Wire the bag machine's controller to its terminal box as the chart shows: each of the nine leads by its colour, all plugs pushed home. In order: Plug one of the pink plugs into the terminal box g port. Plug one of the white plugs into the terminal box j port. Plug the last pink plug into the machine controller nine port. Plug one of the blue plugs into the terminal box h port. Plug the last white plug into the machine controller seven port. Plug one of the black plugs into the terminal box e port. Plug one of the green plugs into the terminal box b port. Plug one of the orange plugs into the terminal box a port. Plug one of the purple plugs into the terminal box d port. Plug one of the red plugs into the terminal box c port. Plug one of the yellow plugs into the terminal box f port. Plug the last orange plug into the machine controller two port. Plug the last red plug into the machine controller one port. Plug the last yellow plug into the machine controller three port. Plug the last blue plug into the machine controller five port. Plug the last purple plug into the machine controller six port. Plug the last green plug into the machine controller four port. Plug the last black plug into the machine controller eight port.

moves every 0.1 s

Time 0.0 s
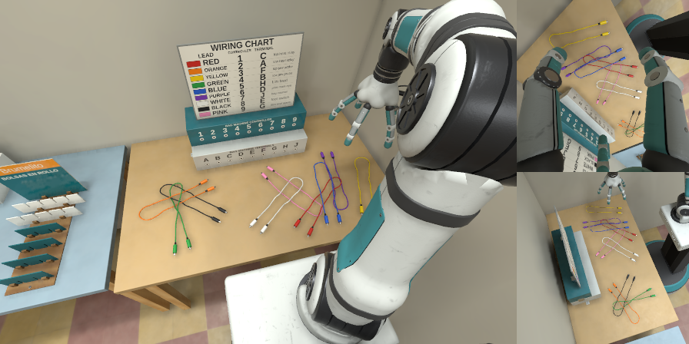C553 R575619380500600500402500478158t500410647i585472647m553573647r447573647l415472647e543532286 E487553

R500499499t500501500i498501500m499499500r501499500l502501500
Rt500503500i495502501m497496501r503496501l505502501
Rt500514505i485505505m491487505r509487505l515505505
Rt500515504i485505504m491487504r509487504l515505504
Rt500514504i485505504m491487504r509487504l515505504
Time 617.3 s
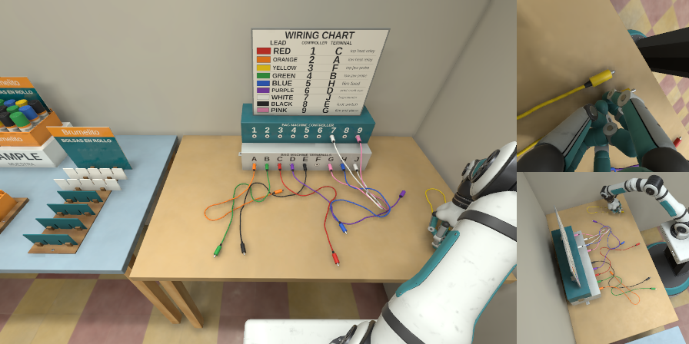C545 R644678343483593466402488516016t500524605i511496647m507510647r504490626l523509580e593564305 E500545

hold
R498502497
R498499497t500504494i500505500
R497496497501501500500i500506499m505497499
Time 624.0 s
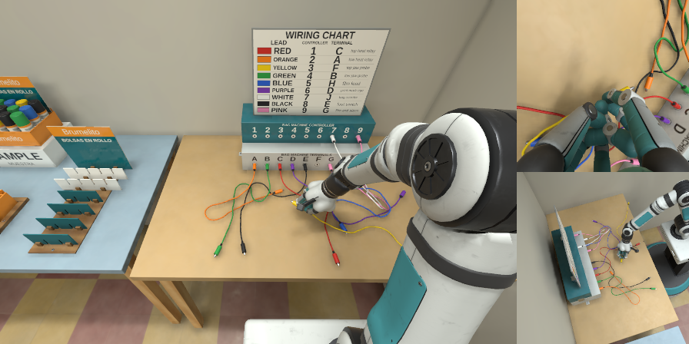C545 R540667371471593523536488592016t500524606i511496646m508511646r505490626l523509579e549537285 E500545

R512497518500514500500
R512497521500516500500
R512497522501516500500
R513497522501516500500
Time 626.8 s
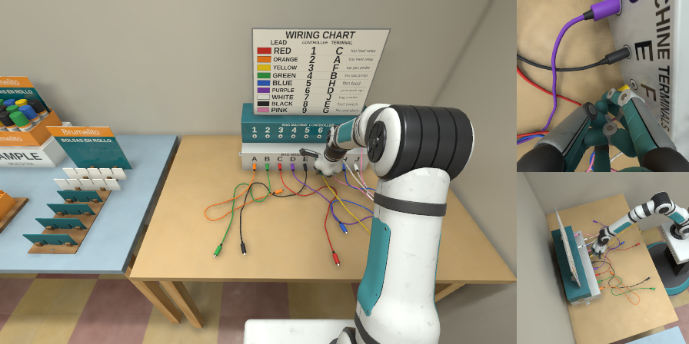C545 R563671414501595531596490526016t500524606i511496646m508511646r505490626l523509579e552552312 E500545

hold
R501499499
hold
hold
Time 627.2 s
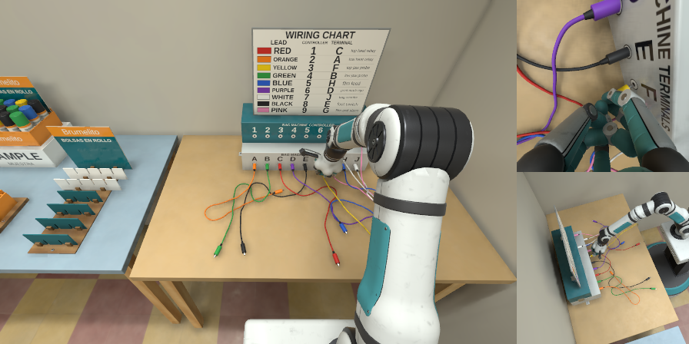C545 R563671414501595531596490526016t500524605i511496646m508511646r504490626l523509579e552552312 E500545

hold
hold
R501499501
R501499503
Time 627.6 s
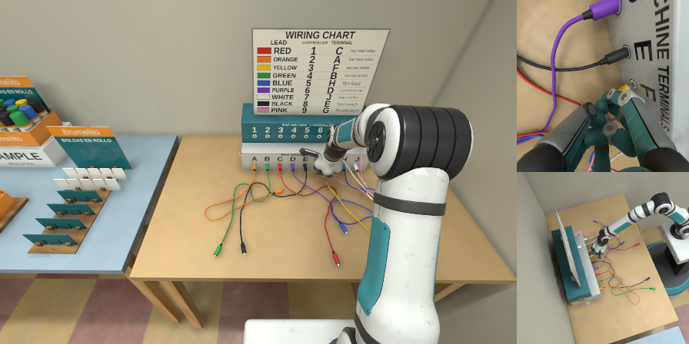C545 R563671415501595531596490526016t500524605i511496645m507511645r504490626l523509580e552552313 E500545

hold
hold
hold
hold
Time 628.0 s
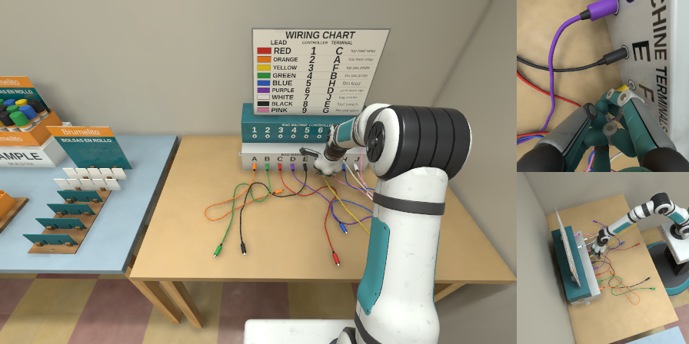C545 R563671415501595531596490526016t500524605i510495645m507511645r505490626l523509579e552553313 E500545

hold
hold
hold
hold
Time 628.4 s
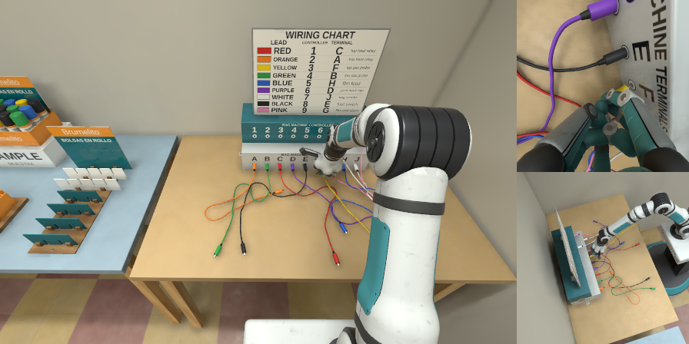C545 R563671415501595531596490526016t500524605i510495645m507511645r504490626l523509580e552553313 E500545

hold
hold
hold
hold
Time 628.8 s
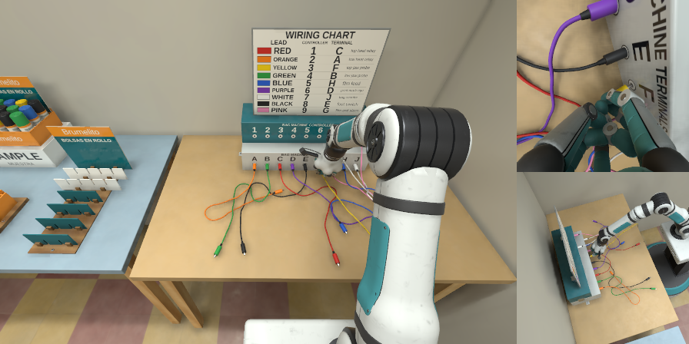C545 R563671415501595531596490526016t500524606i510495645m507511645r505490626l523509579e552553313 E500545

hold
hold
hold
hold
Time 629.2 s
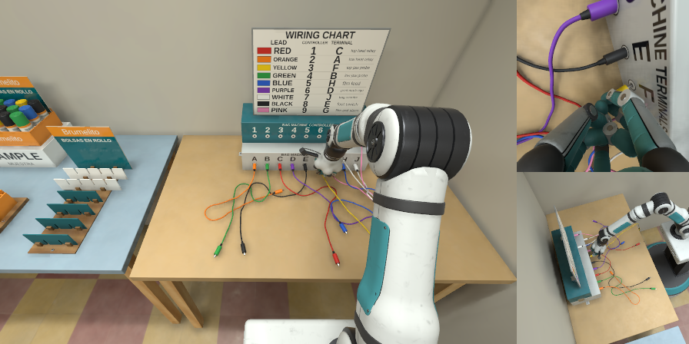C545 R563671415501595531596490526016t500524605i510495645m507511645r504490626l523509580e552553313 E500545

hold
hold
hold
hold
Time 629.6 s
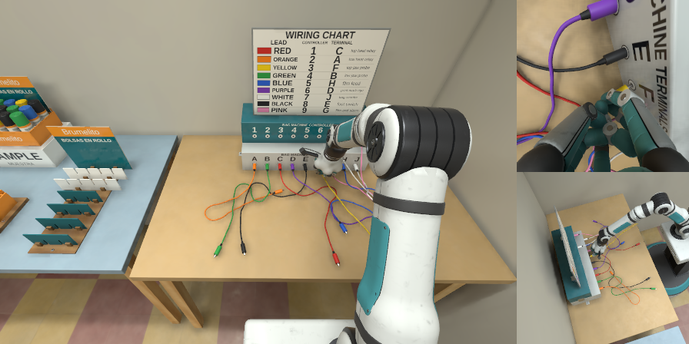C545 R563671415501595531596490526016t500524606i510495645m507511645r505490626l523509579e552553313 E500545

hold
hold
hold
hold
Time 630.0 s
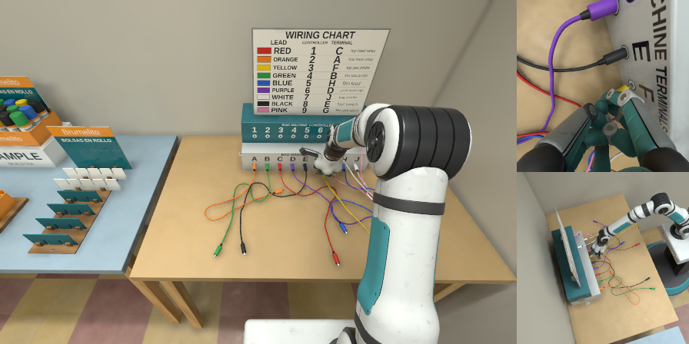C545 R563671415501595531596490526016t500524605i510495645m507511645r504490626l523509579e552553313 E500545

hold
hold
hold
hold
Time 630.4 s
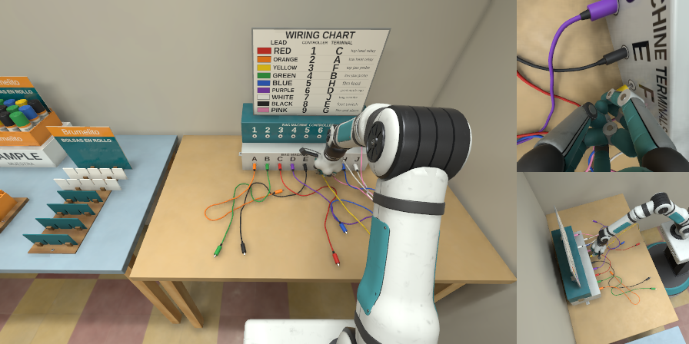C545 R563671415501595531596490526016t500524605i510495645m507511645r504490626l523509580e552553313 E500545

hold
hold
hold
hold
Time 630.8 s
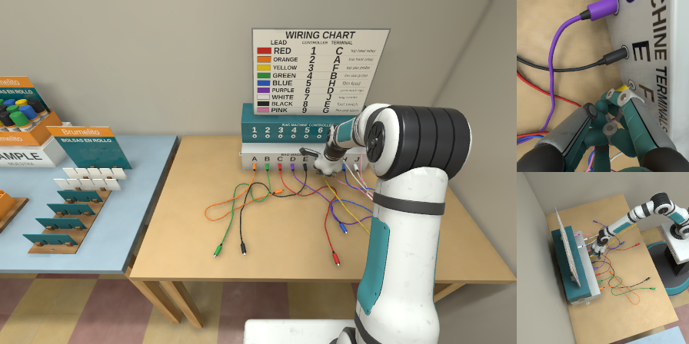C545 R563671415501595531596490526016t500524605i510495645m507511645r505490626l523509579e552553313 E500545

hold
R500499500
hold
R499499500
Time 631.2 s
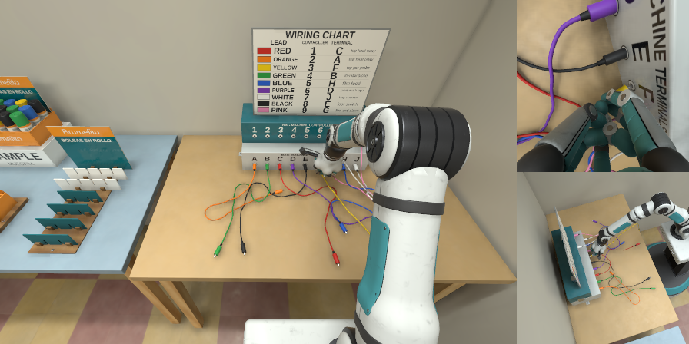C545 R563671415501595531596490526016t500524605i509495645m506511645r504490626l523509580e552553313 E500545

hold
hold
hold
hold
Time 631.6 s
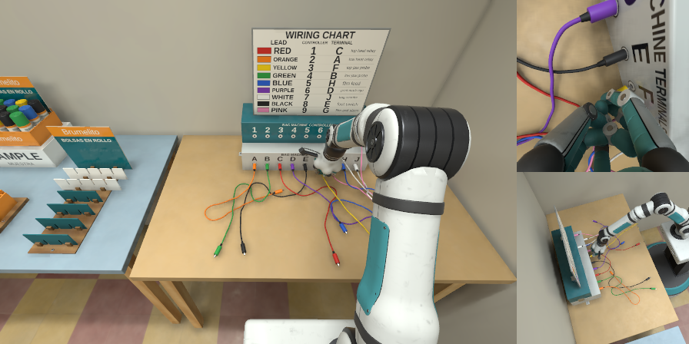C545 R563671415501595531596490526016t500524606i509495645m506511645r505490626l523509579e552553313 E500545

hold
hold
hold
hold
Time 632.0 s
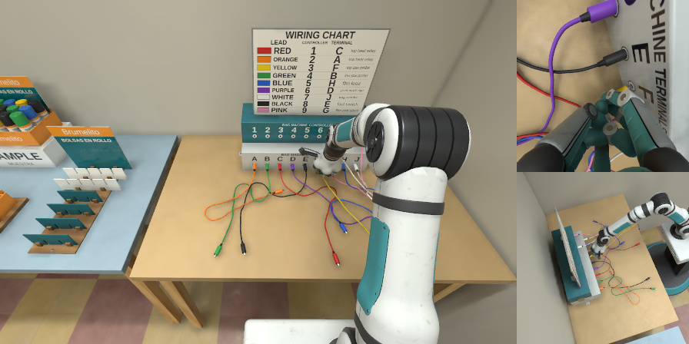C545 R563671415501595531596490526016t500524605i509495645m506511645r504490626l523509580e552553313 E500545

hold
hold
hold
hold
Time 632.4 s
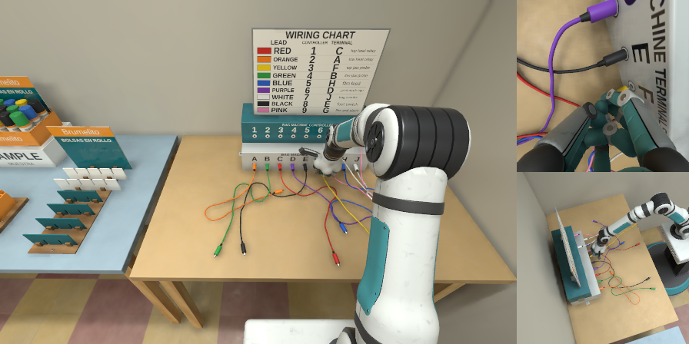C545 R563671415501595531596490526016t500524606i509495645m506511645r505490626l523509579e552553313 E500545

hold
hold
hold
hold
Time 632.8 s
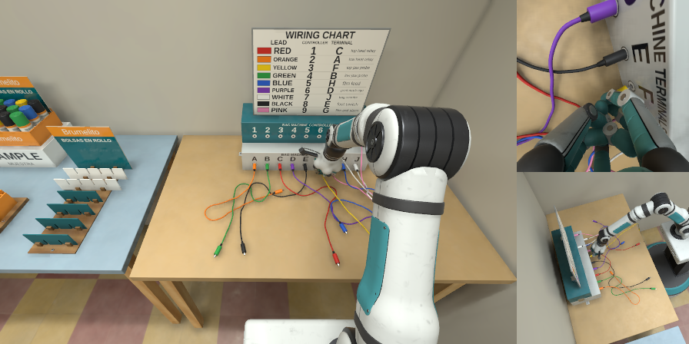C545 R563671415501595531596490526016t500524605i509495645m506511645r504490626l523509579e552553313 E500545

hold
hold
hold
hold
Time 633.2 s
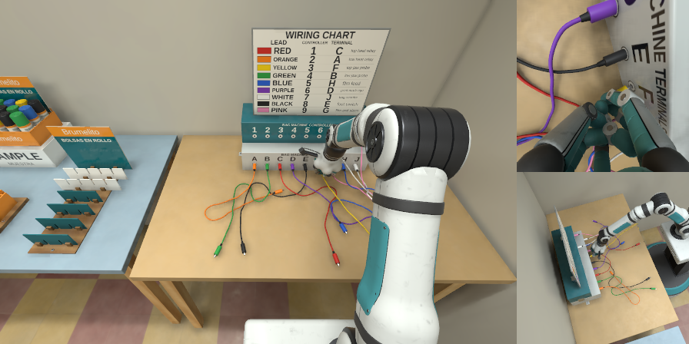C545 R563671415501595531596490526016t500524605i509495645m506511645r504490626l523509580e552553313 E500545

hold
hold
hold
hold
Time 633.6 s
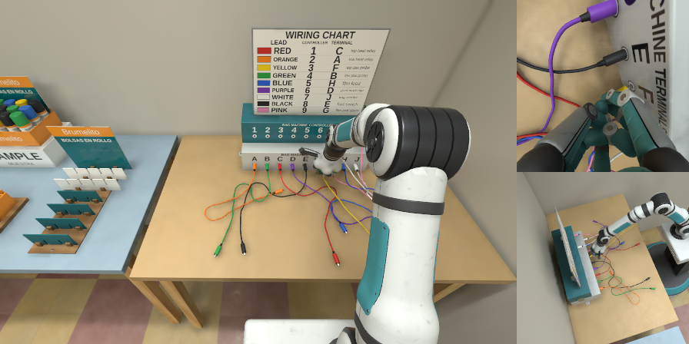C545 R563671415501595531596490526016t500524605i509495645m506511645r505490626l523509579e552553313 E500545

hold
hold
hold
hold
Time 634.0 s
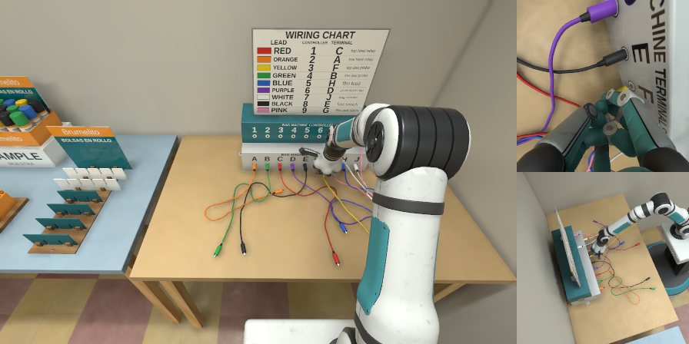C545 R563671415501595531596490526016t500524605i509495645m506511645r504490626l523509580e552553313 E500545

hold
hold
hold
hold
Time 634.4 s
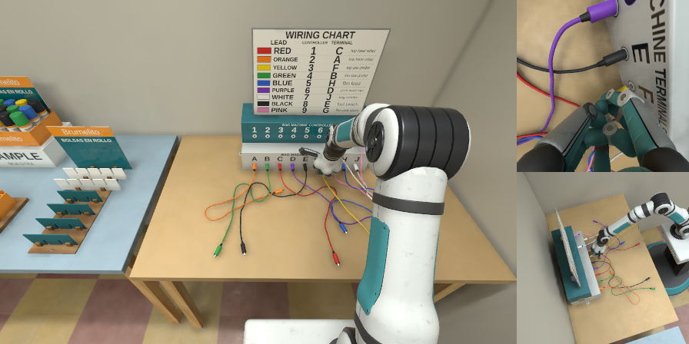C545 R563671415501595531596490526016t500524606i509495645m506511645r505490626l523509579e552553313 E500545

hold
hold
R499499500500502501500
R498498500499503500500
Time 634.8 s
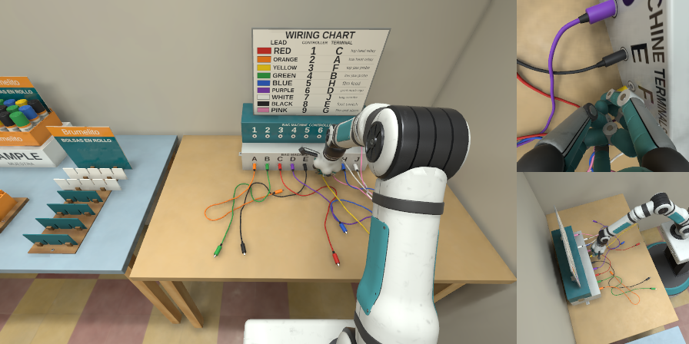C545 R563671416501595530596491525016t500524605i509495645m506511645r504490626l523509580e552553313 E500545

R497497500499503500500
R497497500499504500500
R497496501499504500500
R496496501499504500500
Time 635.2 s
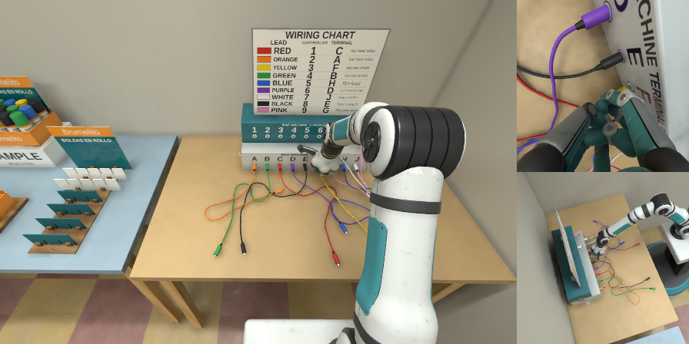C545 R561670416503596528598491519016t500524606i509495645m506511645r505490626l523509579e551553314 E500545

hold
hold
hold
hold
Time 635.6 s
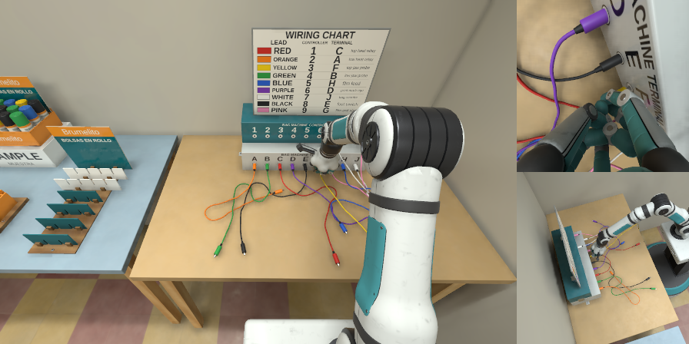C545 R561670416504596528598491518016t500524605i509495645m506511645r504490626l523509579e551553314 E500545

hold
hold
hold
hold
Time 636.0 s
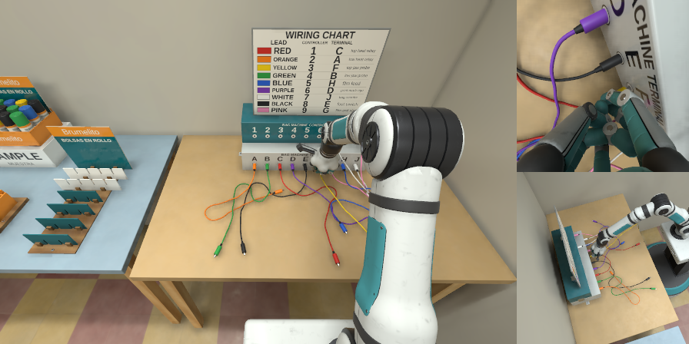C545 R561670416504596528598491518015t500524605i509495645m506511645r505490626l523509580e551553314 E500545

hold
hold
hold
hold
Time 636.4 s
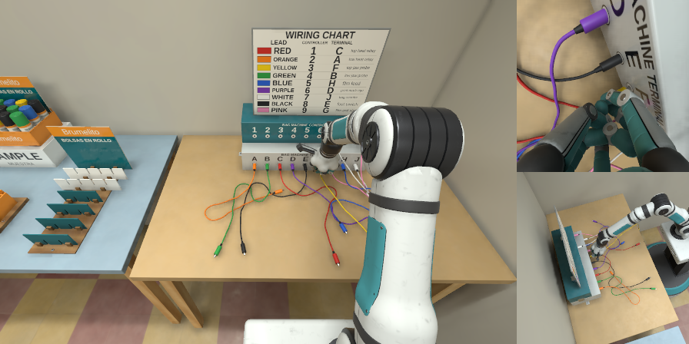C545 R561670416504596528598491518016t500524605i509495645m506511645r505490626l523509579e551553314 E500545

hold
hold
hold
hold
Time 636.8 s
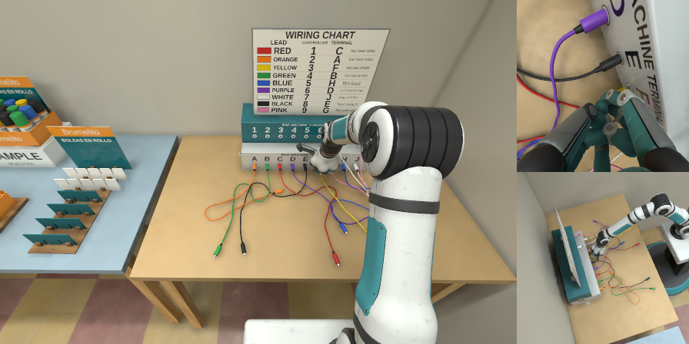C545 R561670416504596528598491518015t500524605i509495645m506511645r504490626l523509580e551553314 E500545

hold
hold
hold
hold
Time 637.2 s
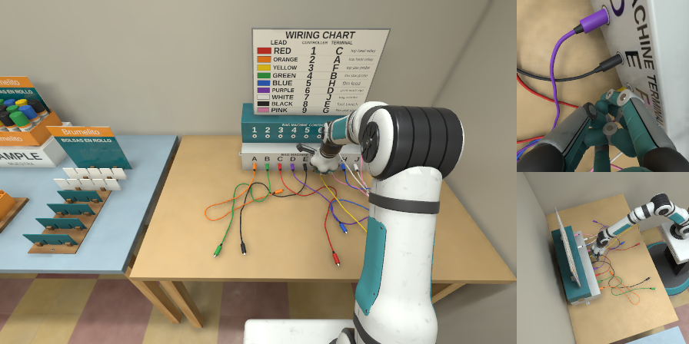C545 R561670416504596528598491518016t500524606i509495645m506511645r505490626l523509579e551553314 E500545

hold
hold
hold
hold
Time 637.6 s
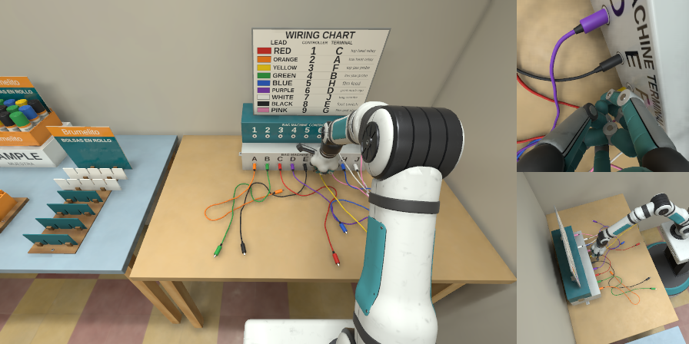C545 R561670416504596528598491518015t500524605i509495645m506511645r504490626l523509580e551553314 E500545

R500499501
R500499502
R500499502
R501499502t500504494i505503503m502496501
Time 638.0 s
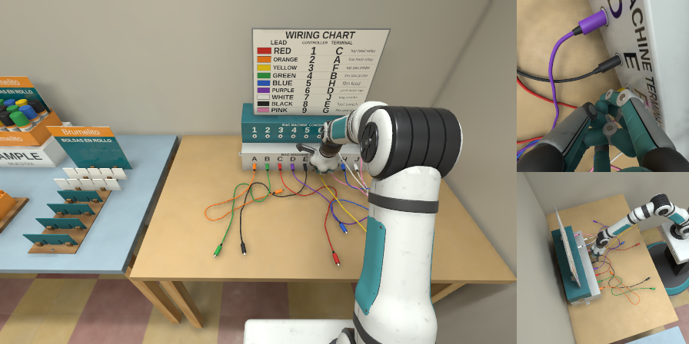C545 R561670417504596528598491518015t500524606i508495644m505511645r505490626l523509579e551553314 E500545

R501499503t500504494i506505503m502492500
R500499503500500501500i507507503m503490499
Rt500503493i509508504m506490499
Ri511508504m508492500
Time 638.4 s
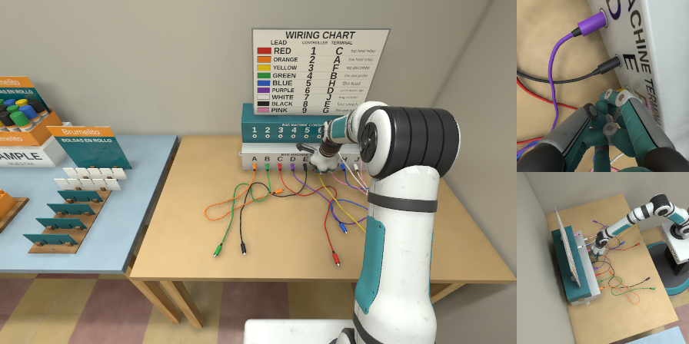C545 R561670417503596527598492518014t500524605i509493646m504509646r504490626l523509580e551554315 E500545

Ri513507505m509495500
hold
hold
hold
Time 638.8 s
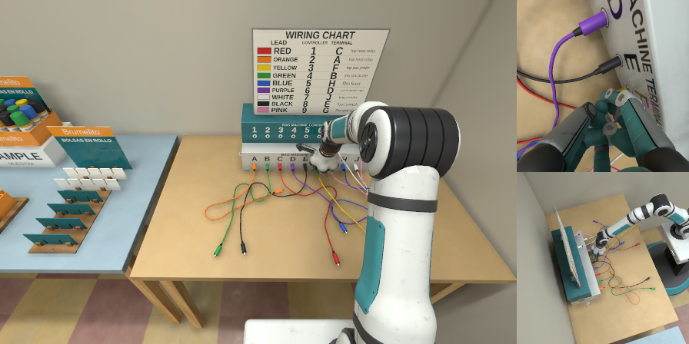C545 R561670417503596527598492518014t500524605i510493647m506509647r505490626l523509580e551554315 E500545

hold
hold
hold
hold
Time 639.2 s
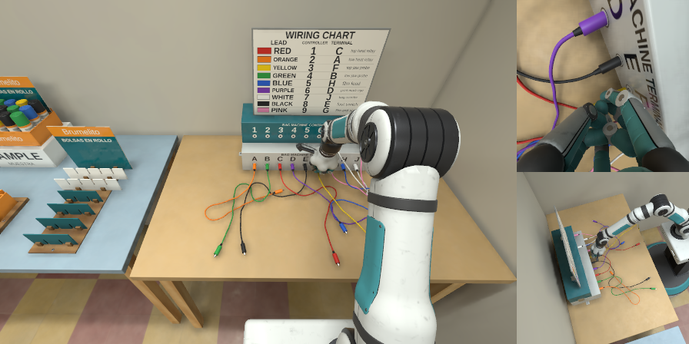C545 R561670417503596527598492518014t500524605i510493647m506509647r505490626l523509579e551554315 E500545

R502497503
hold
R502497503
R502497503
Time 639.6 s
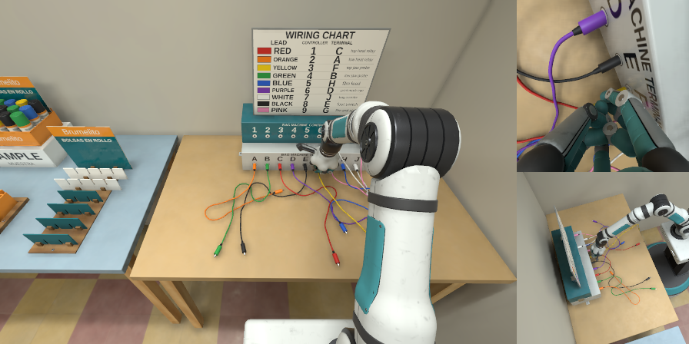C545 R561670417503596527598492519014t500524604i510493647m506509647r504490626l523509580e551554315 E500545

R502497503
R502497503
hold
hold
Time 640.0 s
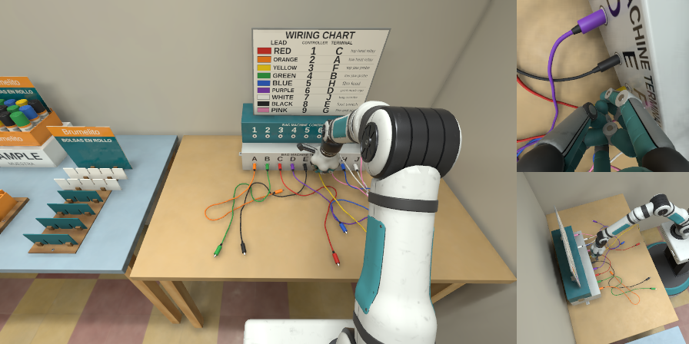C545 R561670417503596527598492519015t500524605i510493647m507509647r505490626l523509579e551554315 E500545

hold
hold
hold
hold
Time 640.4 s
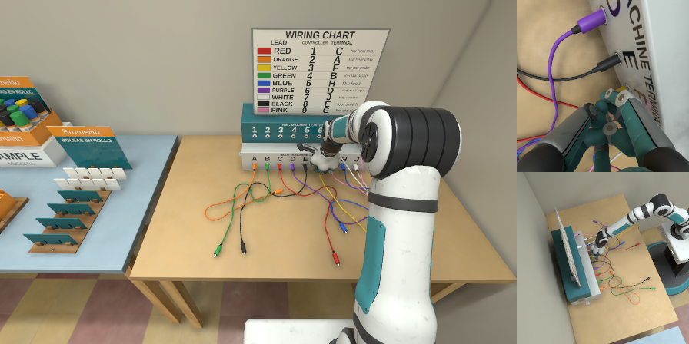C545 R561670417503596527598492519015t500524604i510493647m507509647r504490626l523509580e551554315 E500545

R501497504
R501497505
hold
hold
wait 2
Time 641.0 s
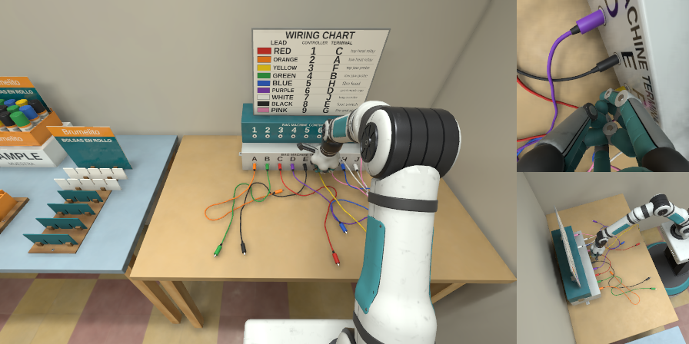C545 R561669417503596527598492519014t500524606i509493647m506509647r505490626l523509579e551554315 E500545

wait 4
R501498502
R501498500
hold
hold
hold
Ri506498500m504505500
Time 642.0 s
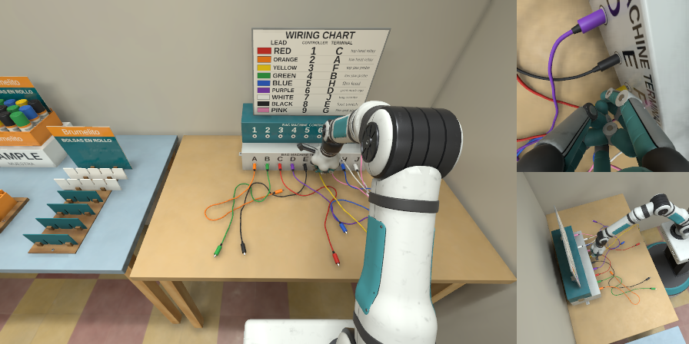C545 R561669417503596527598492519015t500524605i511493647m508509647r505490626l523509580e551554315 E500545

hold
Rt500504494m504505500
R500499500t500504494i507499500m506504500
Ri507499500m507503500
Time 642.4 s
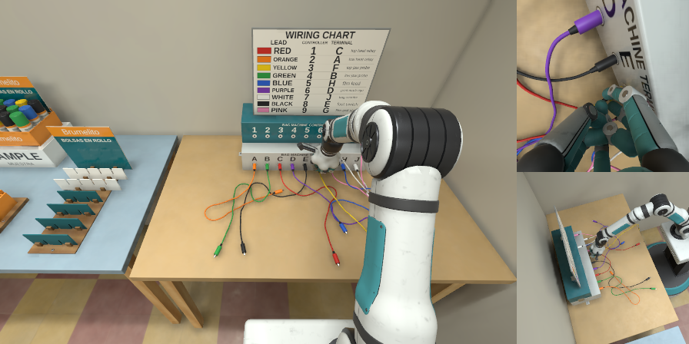C545 R561669417503596528598492518019t500524605i516491647m511514646r504490626l523509580e551554314 E500545

Rt500503493i507500500m504505500
Ri508500500m504507501
Ri507500500m503508501
Ri505500500
